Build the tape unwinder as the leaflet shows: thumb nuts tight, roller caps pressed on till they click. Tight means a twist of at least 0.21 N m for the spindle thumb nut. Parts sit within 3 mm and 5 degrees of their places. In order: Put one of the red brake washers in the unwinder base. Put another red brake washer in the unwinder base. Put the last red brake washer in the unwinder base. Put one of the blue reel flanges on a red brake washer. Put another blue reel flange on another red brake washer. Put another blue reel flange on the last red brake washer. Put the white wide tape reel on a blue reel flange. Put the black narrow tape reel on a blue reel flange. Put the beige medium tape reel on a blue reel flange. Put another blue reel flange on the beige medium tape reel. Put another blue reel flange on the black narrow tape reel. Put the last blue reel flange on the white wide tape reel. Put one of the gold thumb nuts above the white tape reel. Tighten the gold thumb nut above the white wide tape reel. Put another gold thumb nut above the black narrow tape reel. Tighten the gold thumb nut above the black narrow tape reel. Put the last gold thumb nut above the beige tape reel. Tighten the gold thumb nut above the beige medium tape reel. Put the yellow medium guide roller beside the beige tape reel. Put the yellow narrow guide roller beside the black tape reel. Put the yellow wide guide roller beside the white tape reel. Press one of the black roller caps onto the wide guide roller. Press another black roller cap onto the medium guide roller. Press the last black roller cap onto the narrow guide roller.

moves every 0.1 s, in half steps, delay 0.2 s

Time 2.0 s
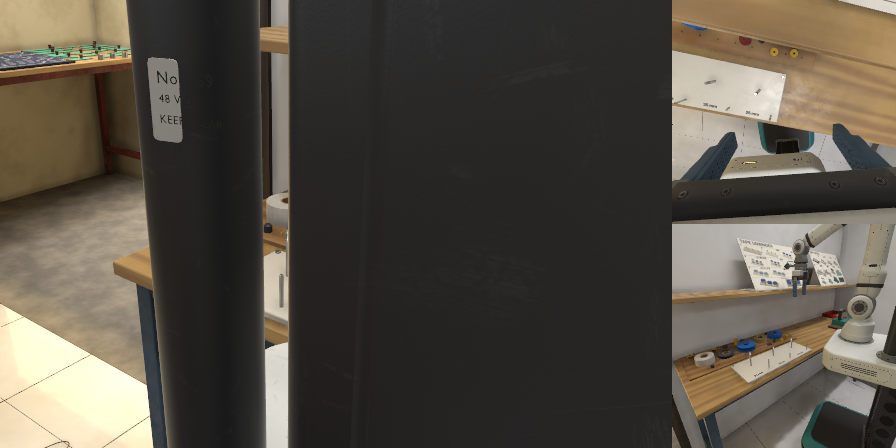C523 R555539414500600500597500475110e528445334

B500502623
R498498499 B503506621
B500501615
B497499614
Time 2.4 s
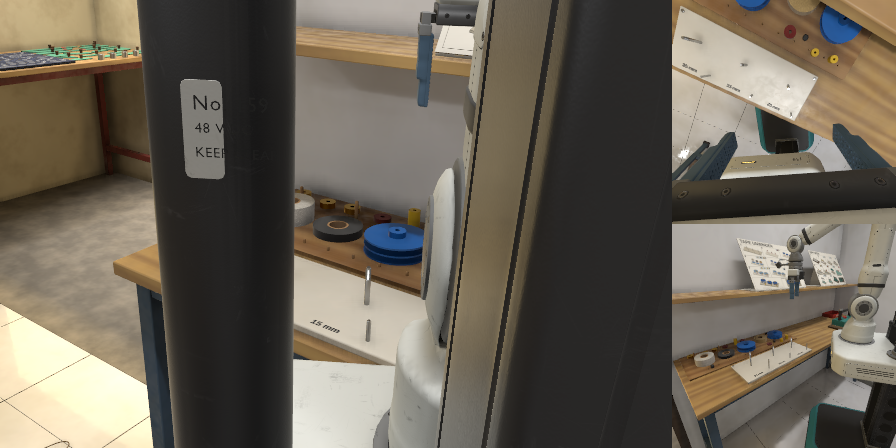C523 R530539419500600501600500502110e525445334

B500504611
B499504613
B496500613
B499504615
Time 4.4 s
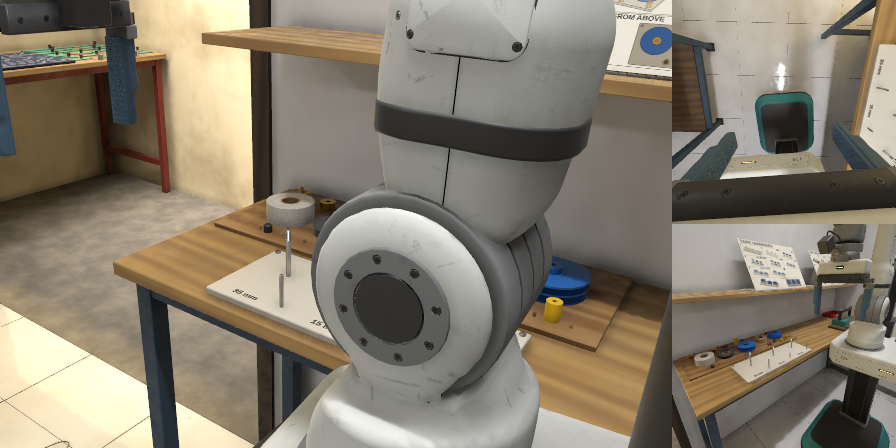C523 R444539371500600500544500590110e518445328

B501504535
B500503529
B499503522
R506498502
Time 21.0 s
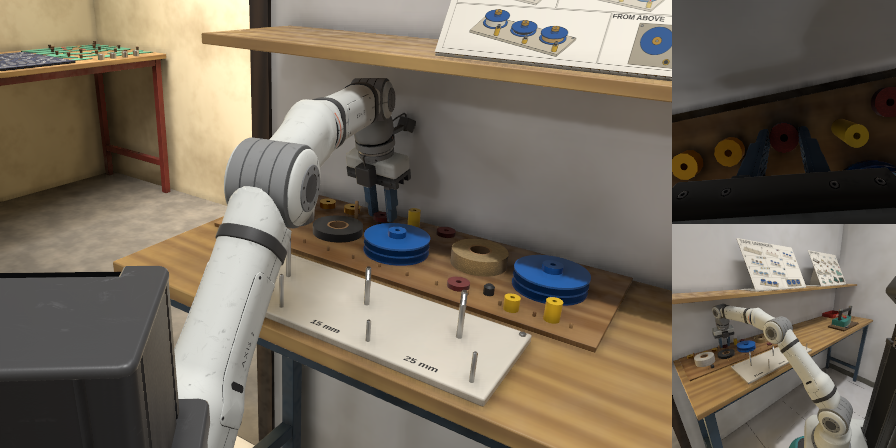C523 R525612521516597519576500434033e482563424

R459468441516502486500
R443476428516502488500
R436484417
R433488413502500499500
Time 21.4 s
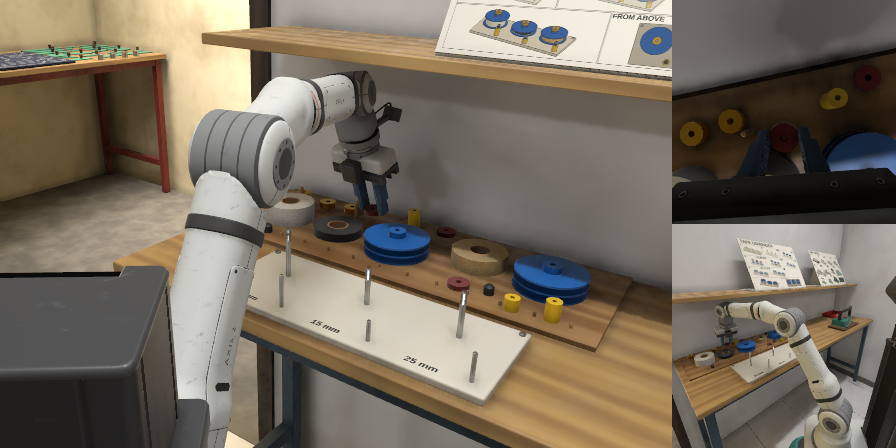C523 R517606510525592529575500434033e473549405

R438482412497500503500
R441470408495500505500
R446462410492502508500
R446456410489502509500
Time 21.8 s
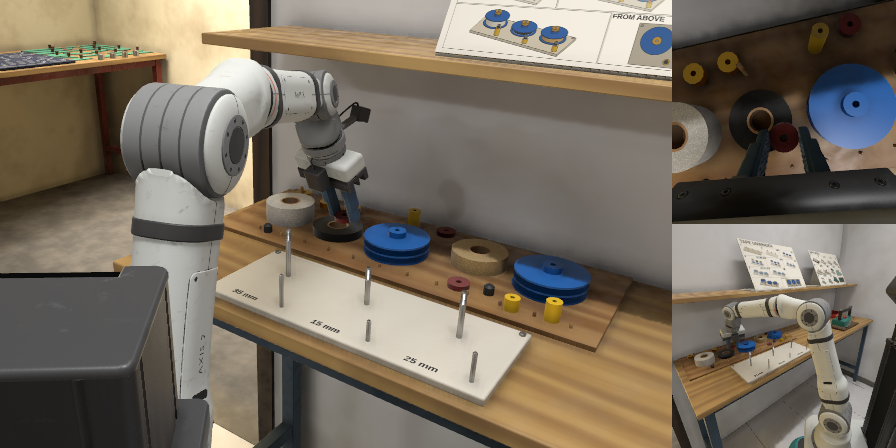C523 R503602491525592529575501434033e465541385

R448454413489502509500
R450456413489500509500
R453468422490500507500
R461480433490502506500
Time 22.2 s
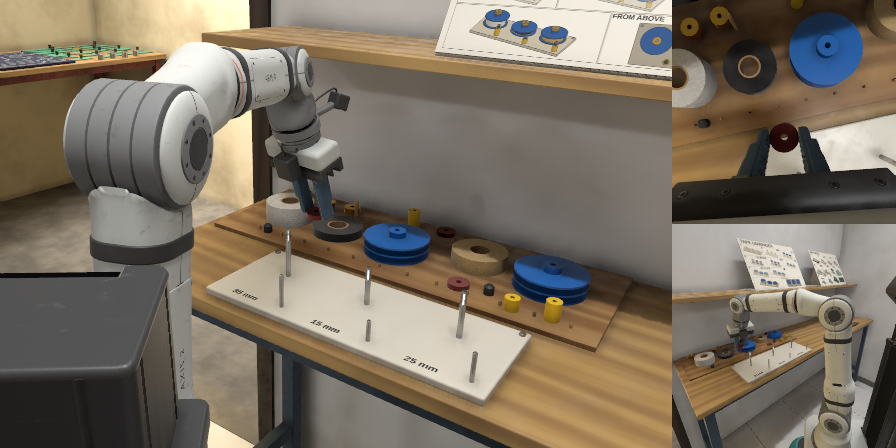C523 R492592473520595523574501433033e460538369

R471496448493502504500
R479506463495500505500
R488512482
R496510493
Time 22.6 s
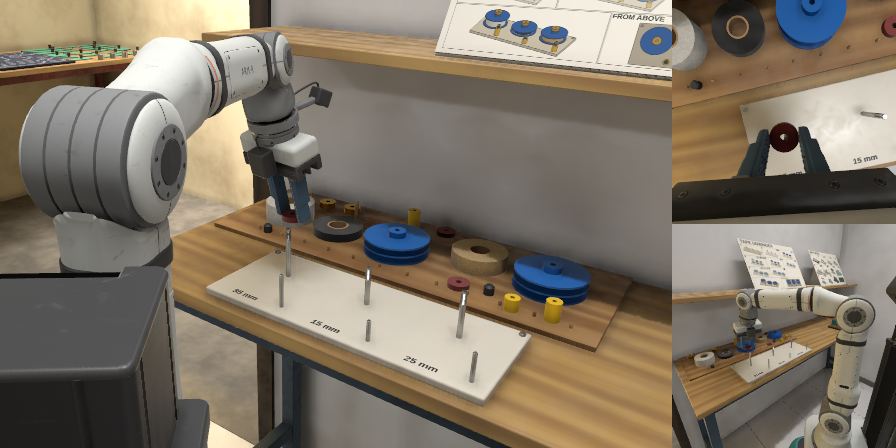C523 R486591461517597519574500432033e458538360

R498506499
hold
hold
hold
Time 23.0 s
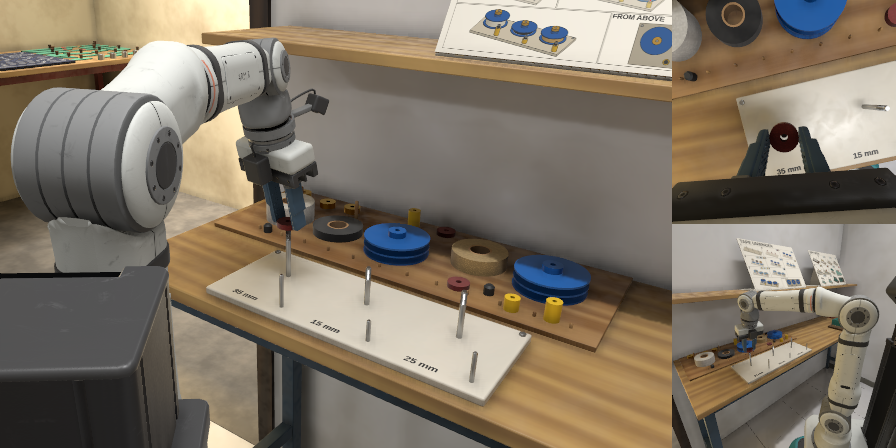C523 R485593461516597518574500433033e458538359

R500500500
R501502498
R501506498
R500508500
R500508500
R500506500
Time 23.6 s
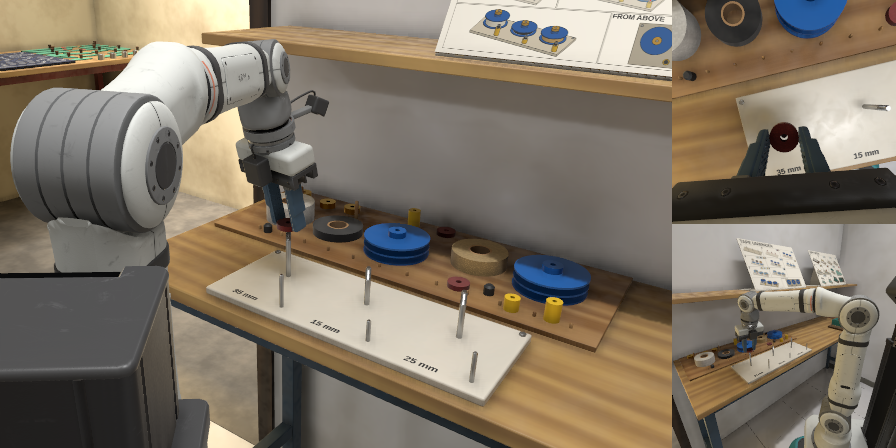C523 R485593460516597518574500433033e458538359

hold
hold
R500500500
hold
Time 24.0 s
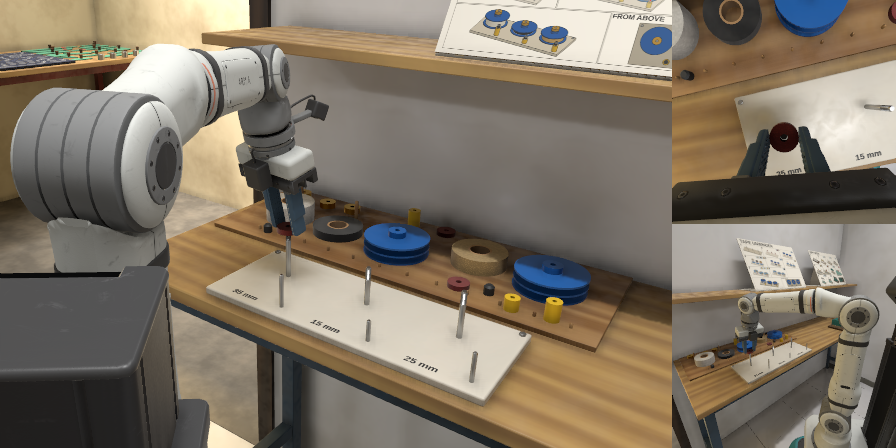C523 R485595460516597518574500433033e458538359

R500502500
R500512500
R500524500
R500536500
R500546500
R500550500
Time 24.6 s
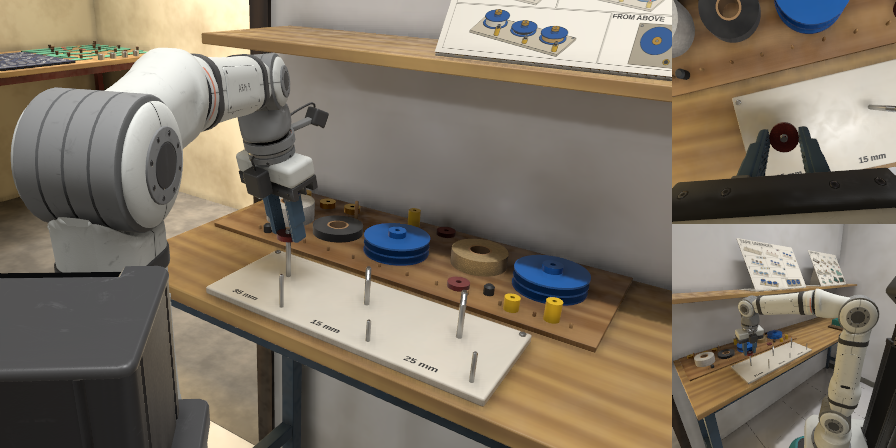C523 R485599460516597518574500433033e458538359

R500550500
R500542500
R500534500
R500522500
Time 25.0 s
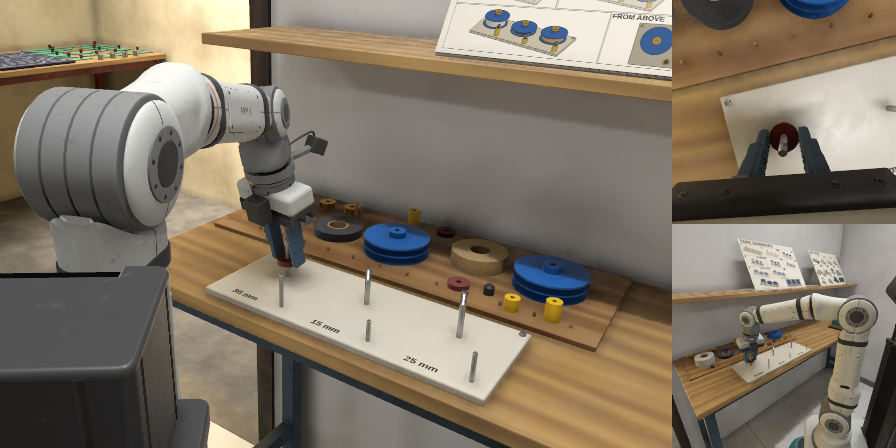C523 R485609460516597518574500432033e458538360

R500512500500500500514
R500506500
hold
hold
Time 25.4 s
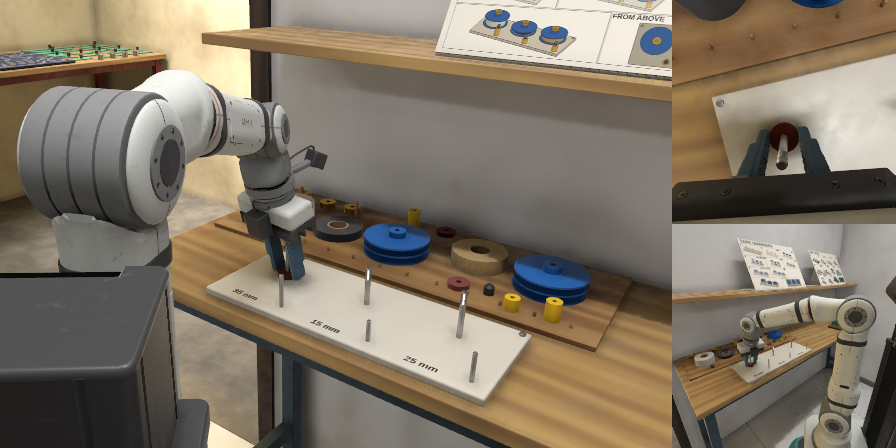C523 R485613460516597518574500433037e458538360

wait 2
R502498501
R503488503
R508478508501498498500
R526472524503494497500
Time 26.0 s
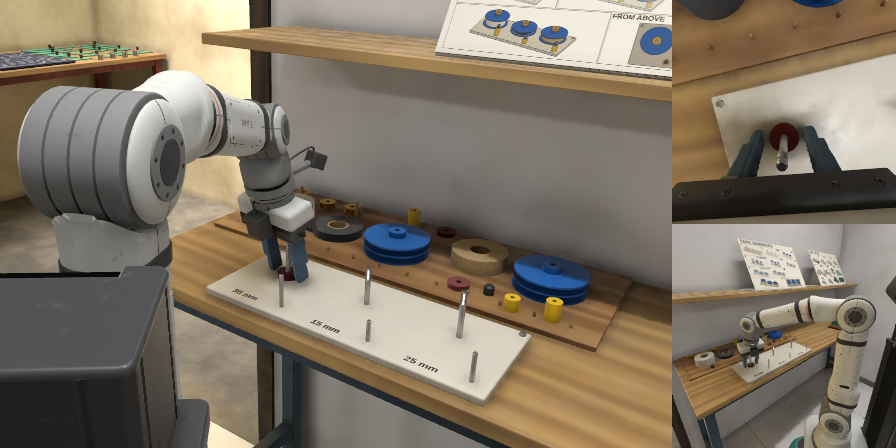C523 R485613460516597518574500432047e458538361

R549472541507490496500
R572474554510484494500
R588476558512482493500
R595480560515482492500
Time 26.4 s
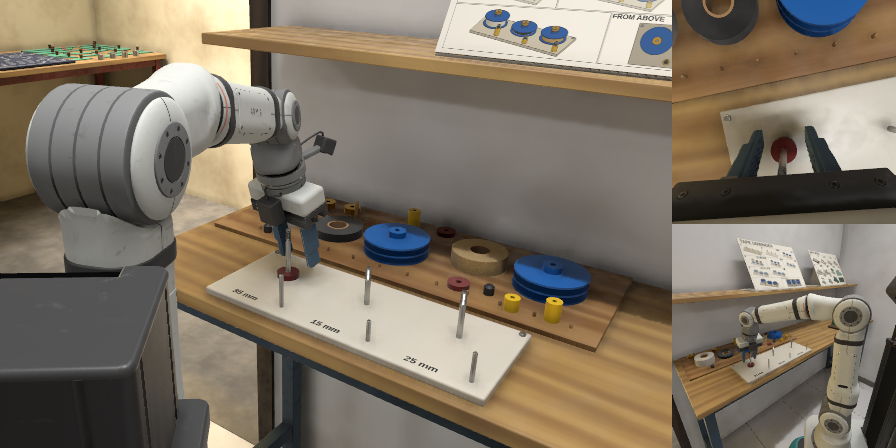C523 R492607467517596522577501437047e460538366

R598480559515482490500
R598482559516482488500
R597486561515482490500
R594492564513480491500
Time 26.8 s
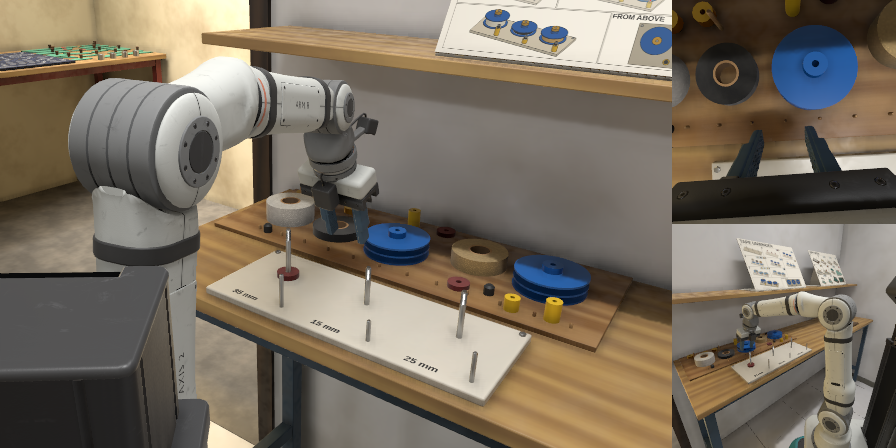C523 R512602479519592534585502448047e465539376

R594502566510482493500
R592508563508482494500
R592512557505482497500
R585514551500482500500
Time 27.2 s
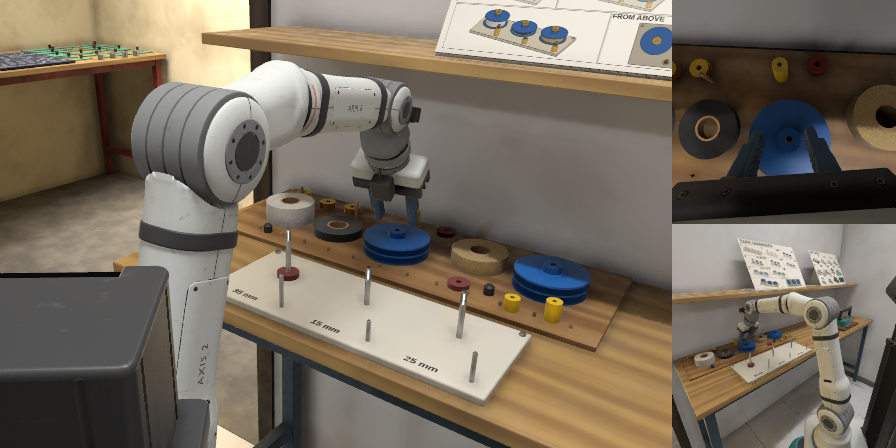C523 R532601492519588544592500460047e475543389

R574516548498484501500
R553518542498486499500
R533518536498488499500
R515516527
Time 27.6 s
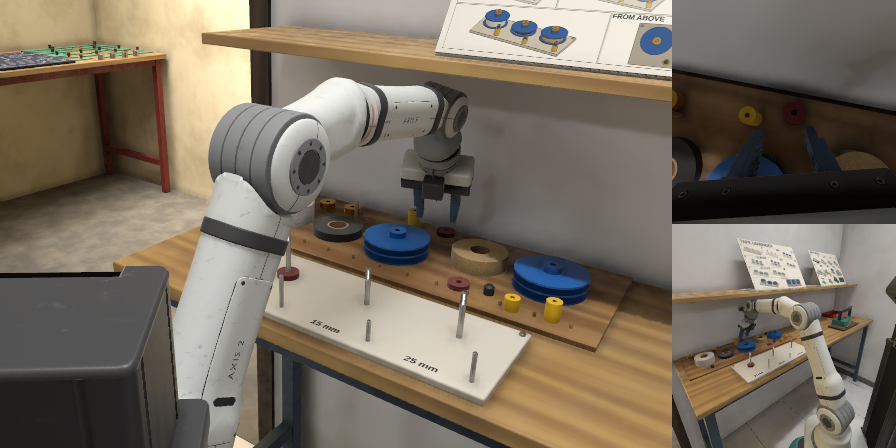C523 R550604503513588545596500472047e488552403

R505514518500496500500
hold
R499502502
hold
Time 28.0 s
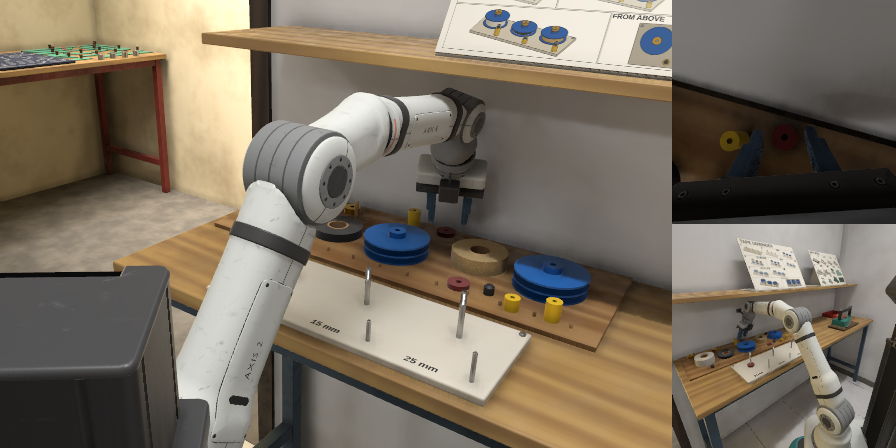C523 R553608508511589545597500477047e491555407

hold
R500504500
R501512498
R501520498
R501522498
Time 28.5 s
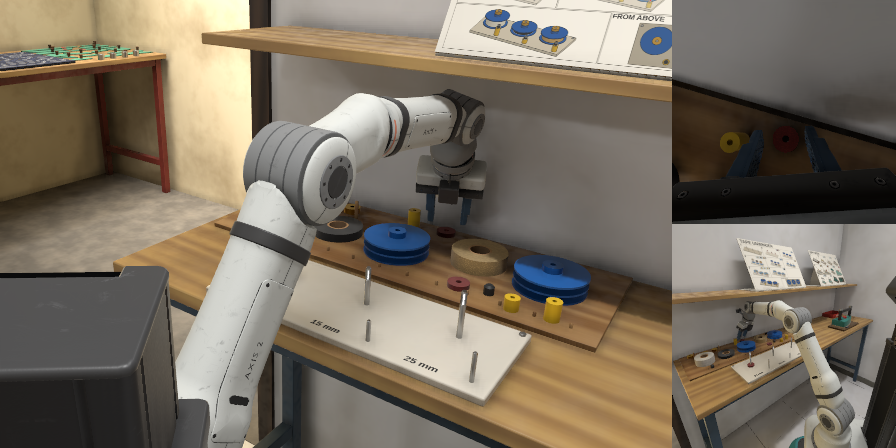C523 R553608508511588545597500477047e491555407

R500518500
R500512500
R500506500
hold
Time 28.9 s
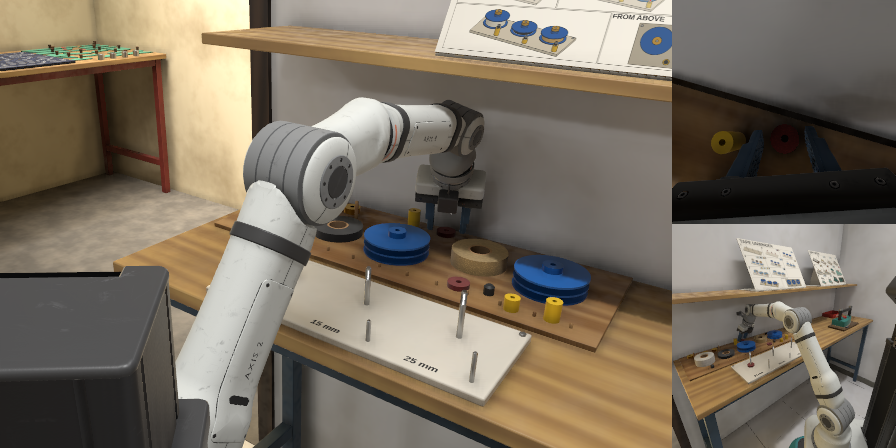C523 R553613508511588545597500477047e491555407

hold
R500500500500500500475
hold
hold
hold
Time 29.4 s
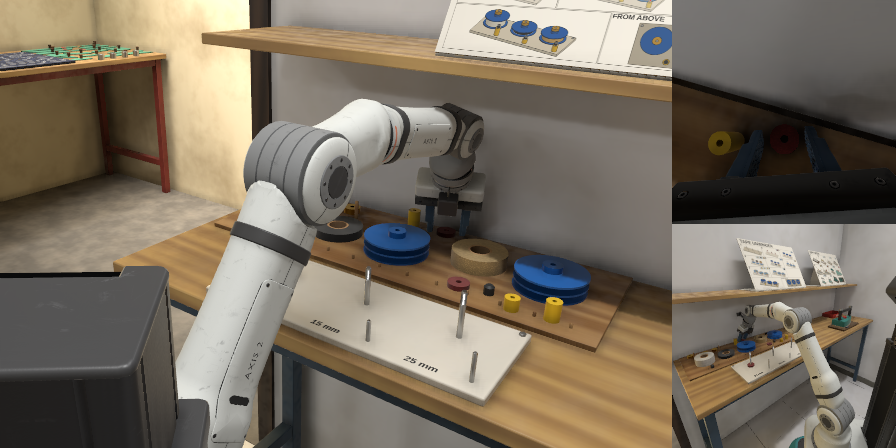C523 R553613508511588545597500477043e491555407

hold
hold
R501492498
R499480498
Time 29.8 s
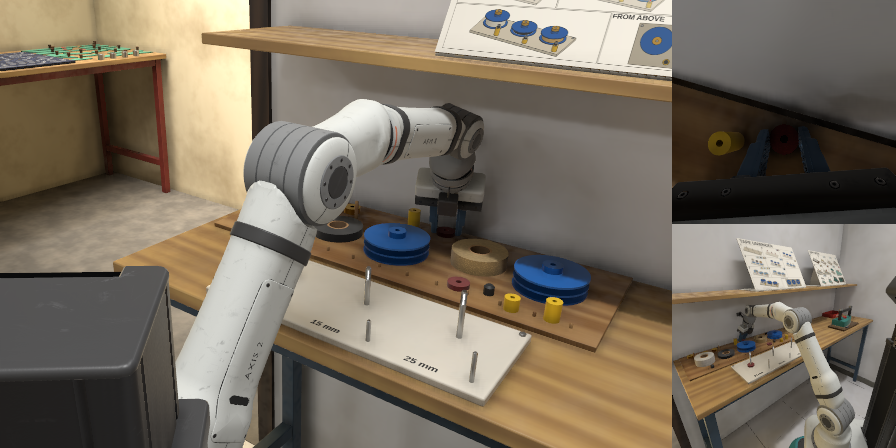C523 R553613508511588545597500477032e491555407

R492466483501498498500
R484458462502494499500
R472454438505492497500
R462462421507490498500
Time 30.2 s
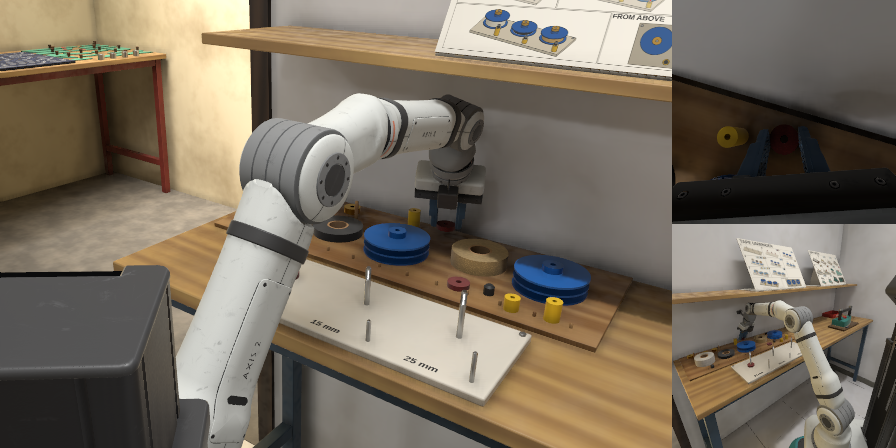C523 R551607504511588546598499479032e489552403

R452474412505488497500
R448486406502486499500
R442490405500486500500
R442486403498486501500
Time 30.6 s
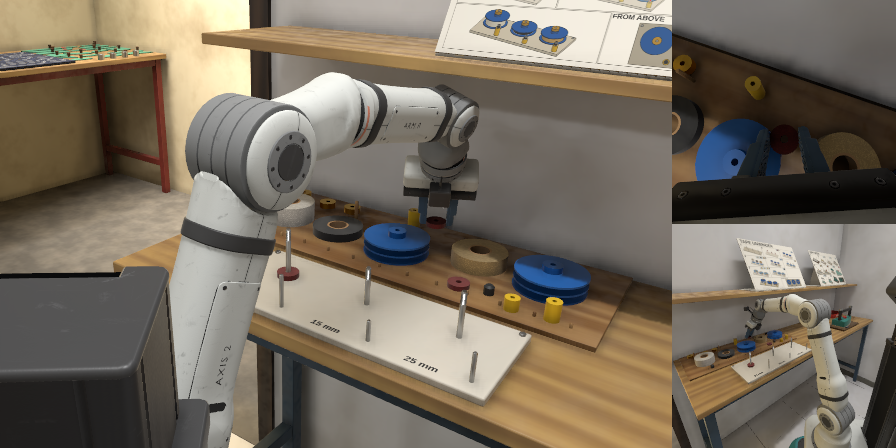C523 R541601486509586551599498487032e478543385

R442482405496486501500
R442480405494486500500
R442478405493486502500
R441478406493486502500
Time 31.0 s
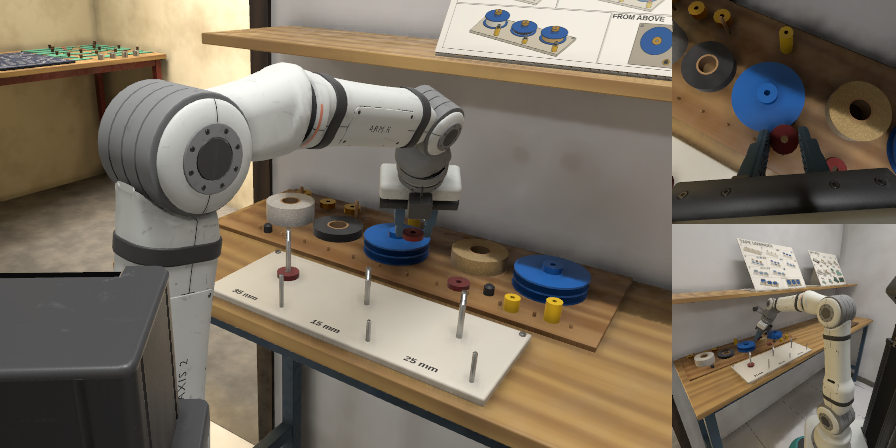C523 R529598466504587550600498497032e465539369

R447482414495486503500
R453488424495488503500
R463496440496490501500
R471504454498492501500
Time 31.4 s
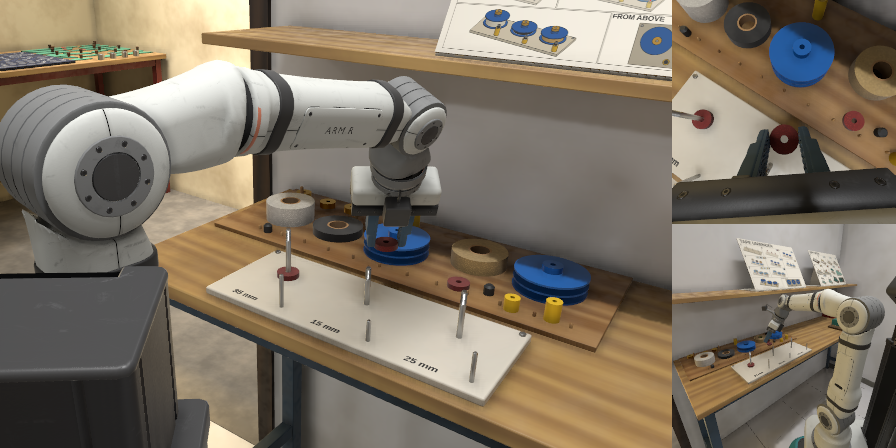C523 R518595448498588548600499506032e452539356

R483510472498496501500
R493512488
R499510498
hold
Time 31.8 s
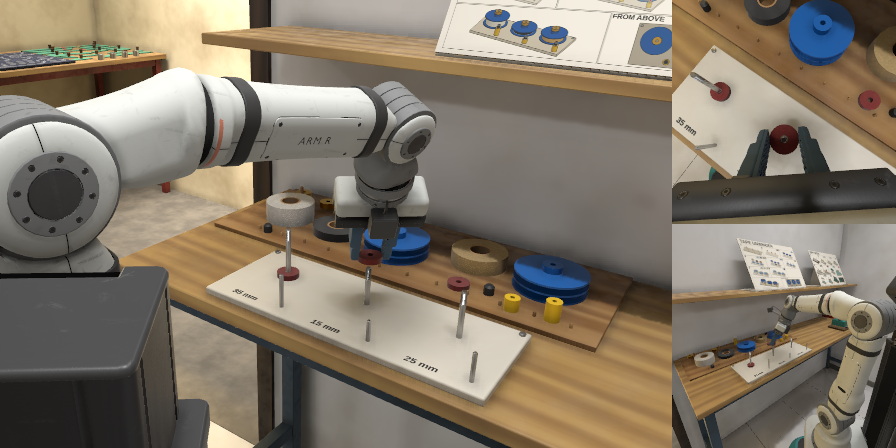C523 R513596441496589546600500510032e448539352

R500500500
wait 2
R500502500
R501504498
R501506498
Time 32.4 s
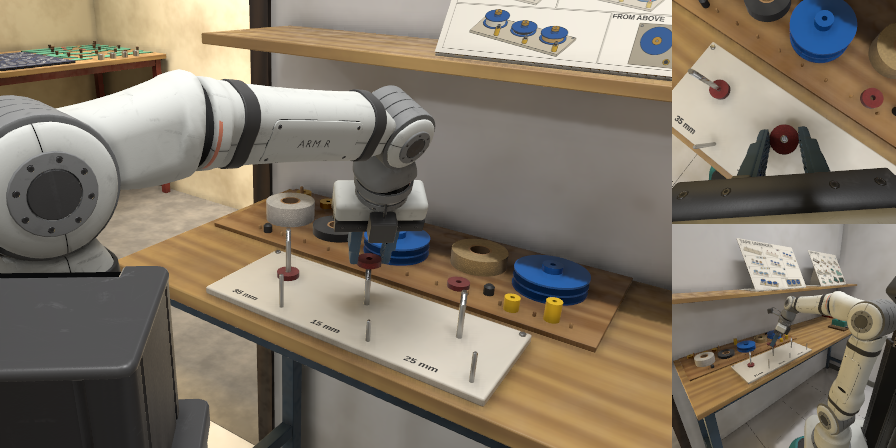C523 R513597441496589546600500510032e448539352

R500506500
R500508500
R500508500
hold
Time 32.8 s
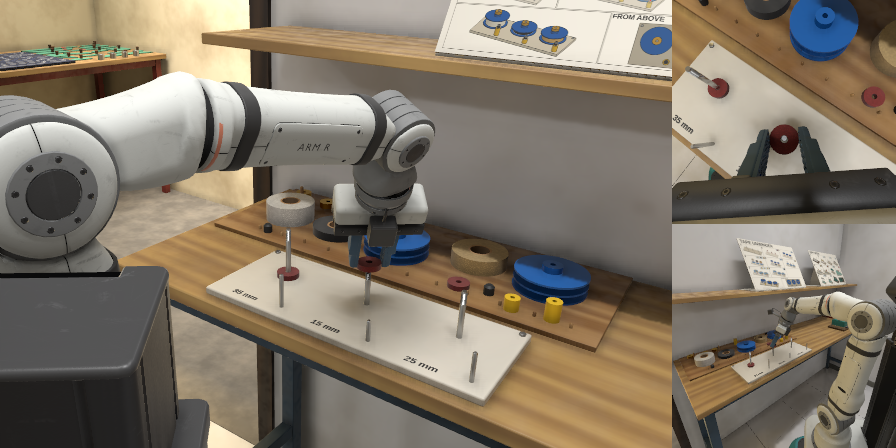C523 R513598441496589546600500510032e448539352

hold
hold
R500512500
R500526500
R500540500
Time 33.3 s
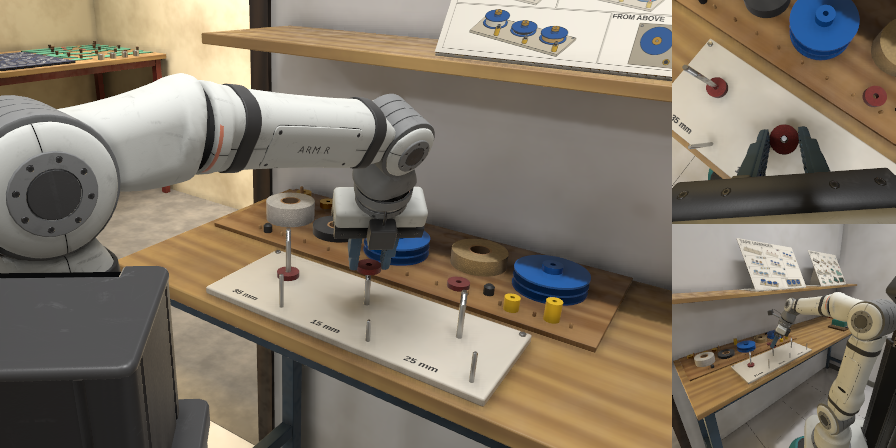C523 R513599441496589546600500510032e448539352

R500546500
R502544501
R500534500
R501524498
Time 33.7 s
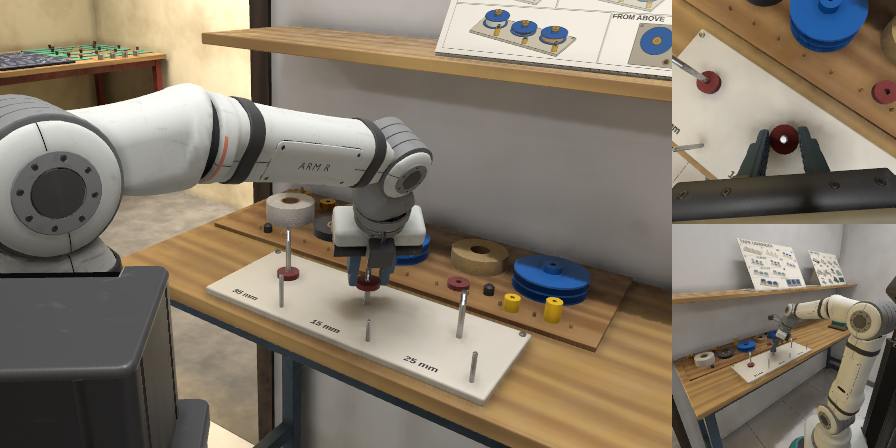C523 R513608441496589546600500510032e449539353

R500514500500500500515
R500506500
hold
hold
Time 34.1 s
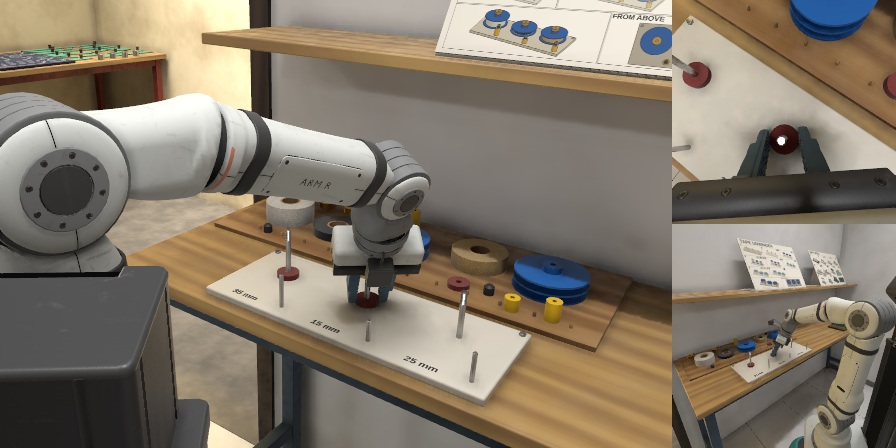C523 R513612441496589546600500510032e449539353

hold
hold
R500498500
R501488502
R500478508497498497500
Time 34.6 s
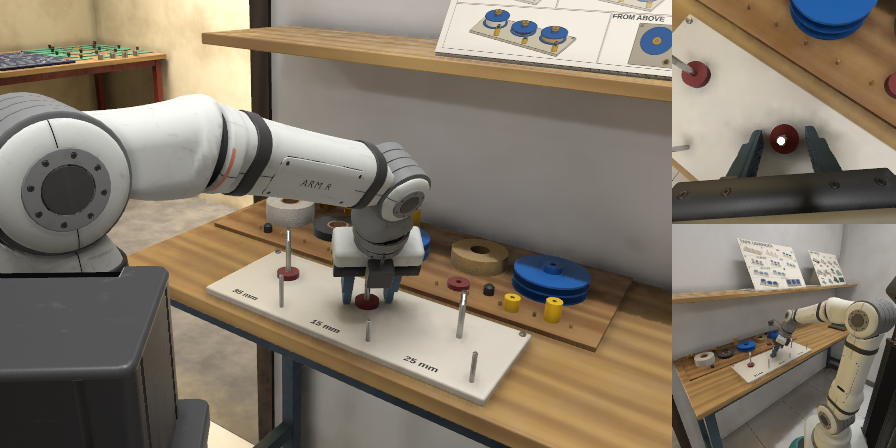C523 R513612441496589546600500510047e449539353

R501470525490492493500
R507468541484488491500
R526476549480484490500
R543488545478480490500
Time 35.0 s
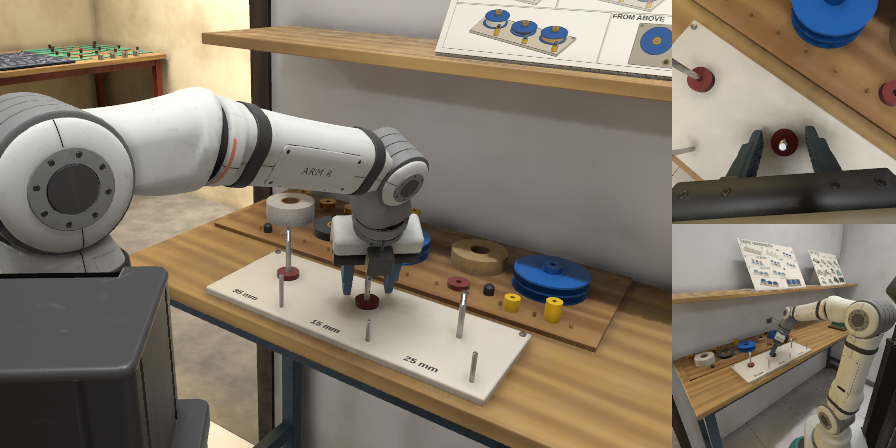C523 R514607445497591541599497514047e453539356

R561502534476476489500
R575510523478474490500
R581516517477472492500
R583516515477472493500
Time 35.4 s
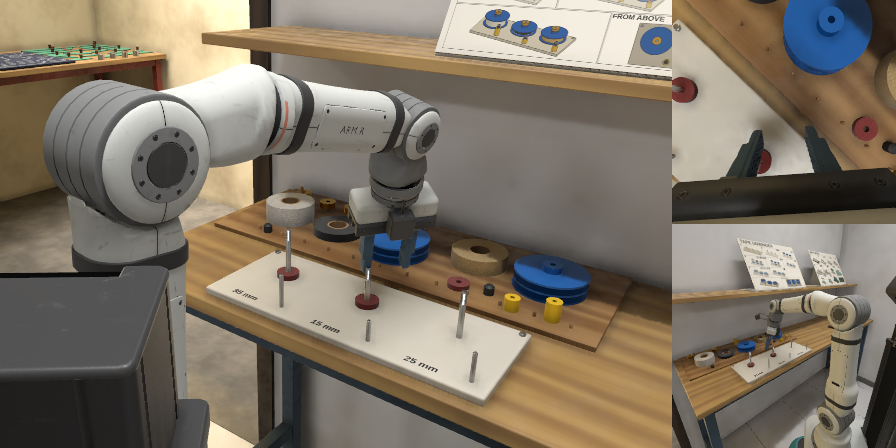C523 R524605453499597525595493530047e466539370

R577514514479474494500
R570510511481478495500
R554508509485482496500
R542510508488486499500
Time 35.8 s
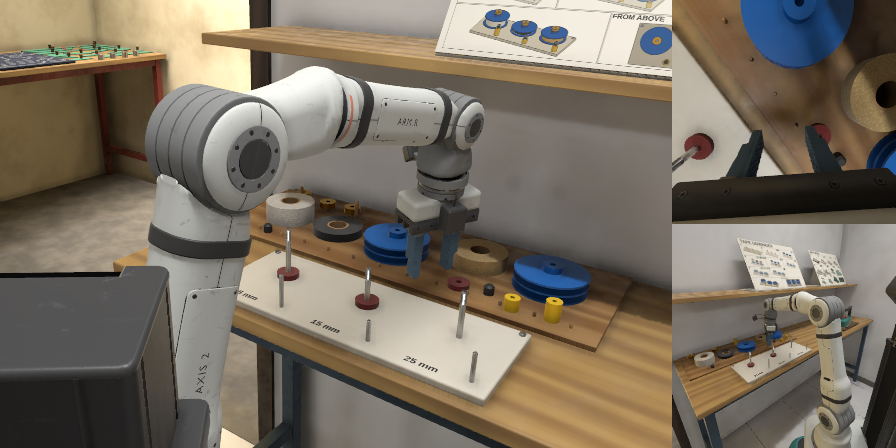C523 R540608456499600509587496549047e479543384

R526510503492490500500
R516510502494494498500
R506506500
hold
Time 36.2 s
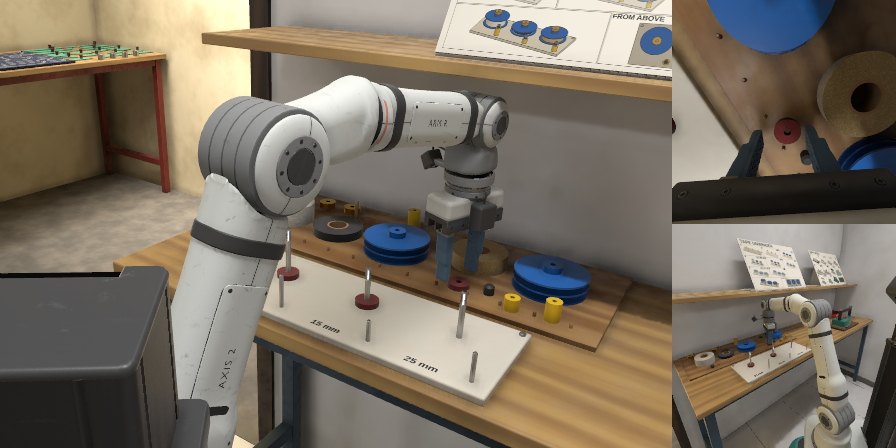C523 R548610457500600501582500557047e485546390

R500500500
hold
R500500500
R500508500
R500514500
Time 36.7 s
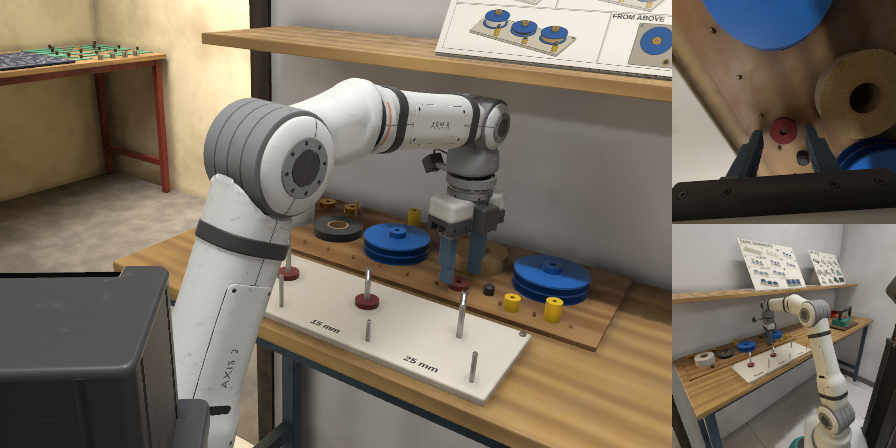C523 R549611457501600500582499558047e485546390

R500516500
R498514499
hold
R500502500
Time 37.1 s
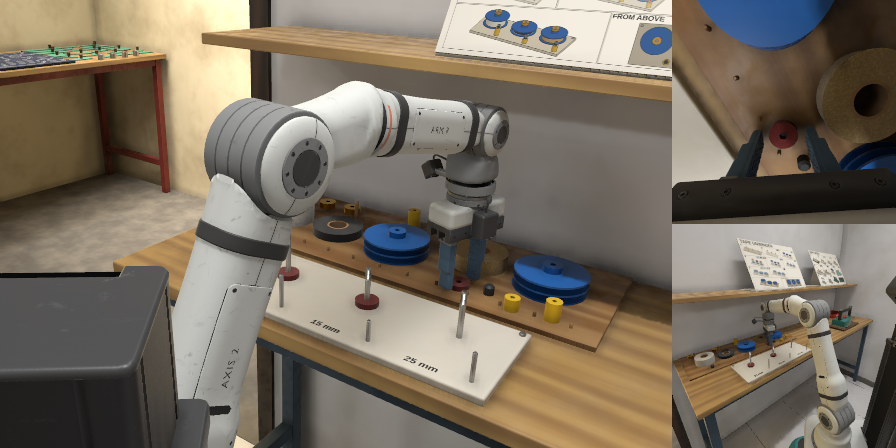C523 R549614457501600500582499557047e485546390

hold
R500500500500500500475
hold
hold
hold
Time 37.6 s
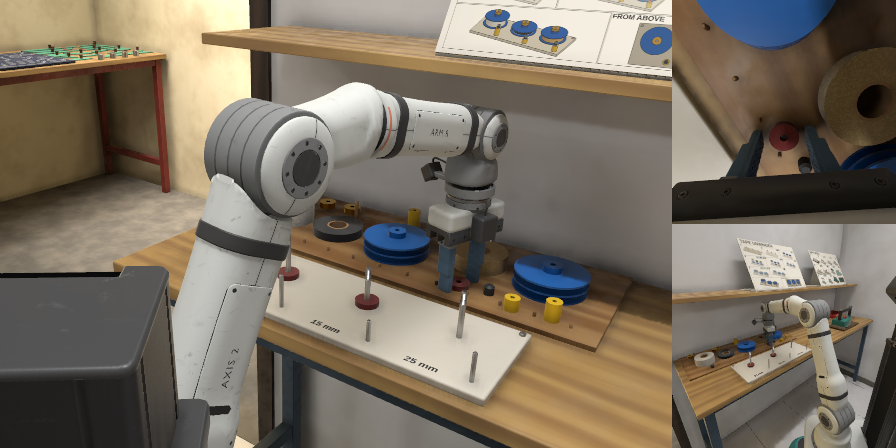C523 R549614457501600500582499558041e485546390

hold
hold
R500494500
R501482498500502500500
R497474487500508500500
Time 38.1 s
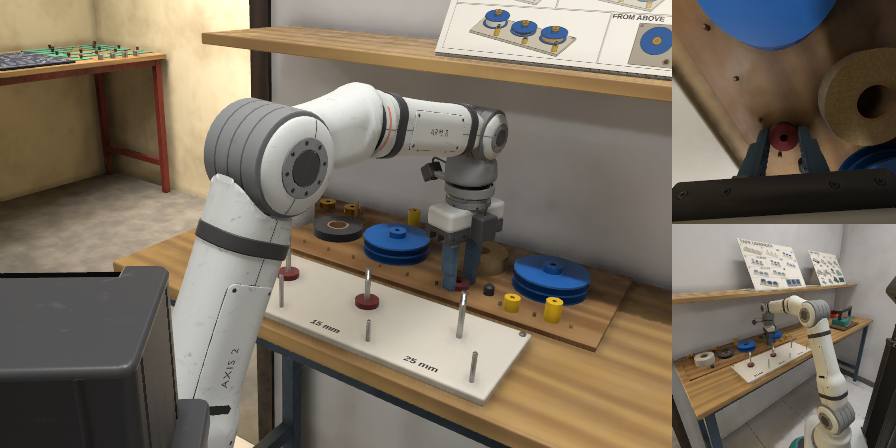C523 R549614457501600500582499558032e485546390

R491474473502518499500
R489480459503528497500
R487484451503534497500
R486486446502536499500
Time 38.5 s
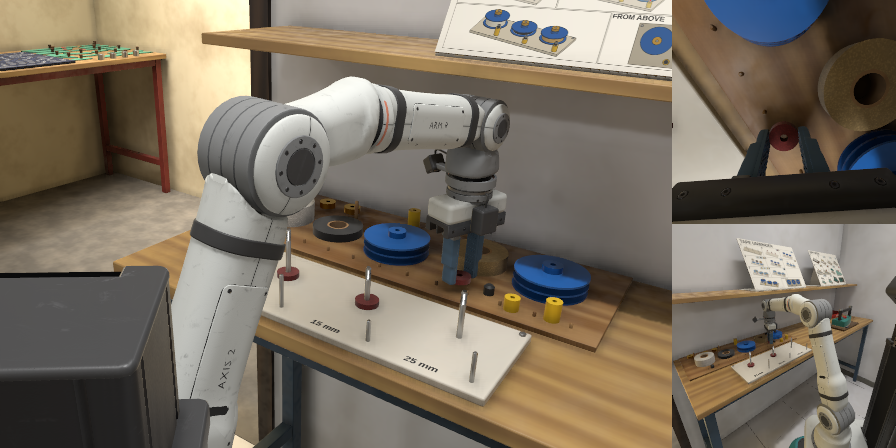C523 R548610453501600501587498550032e481544385

R486480446502538499500
R489472451502538501500
R492466454501536502500
R495462457499536504500
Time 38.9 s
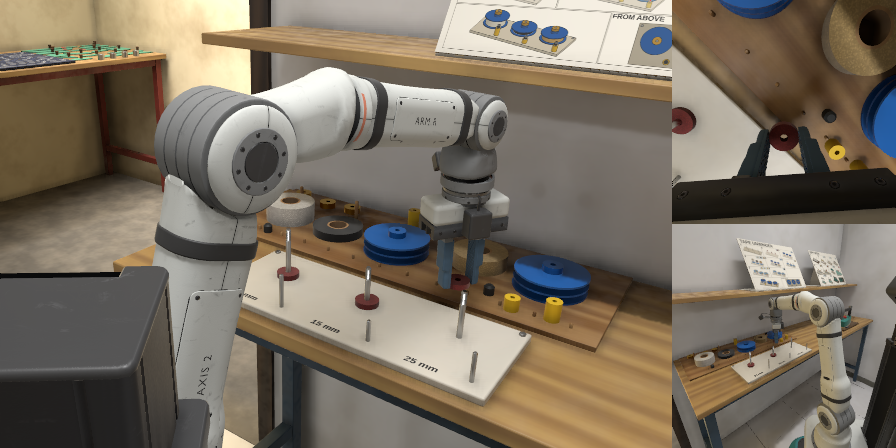C523 R545606442504600503597496525032e474541377

R495460459497538503500
R495460459497538503500
R495462457497536503500
R496470455498536501500
